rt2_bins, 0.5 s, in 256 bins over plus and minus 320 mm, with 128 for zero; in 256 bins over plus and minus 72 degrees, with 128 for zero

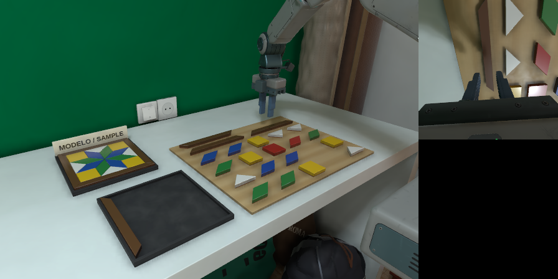R 686 -88 79, -1 -1 -100, -100 -1 1, 29. Base. Camera 13 617 418, 75 -52 -42, -57 -82 0

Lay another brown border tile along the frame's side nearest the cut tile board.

0 128 127 127 128 128 128 188 128 128 128
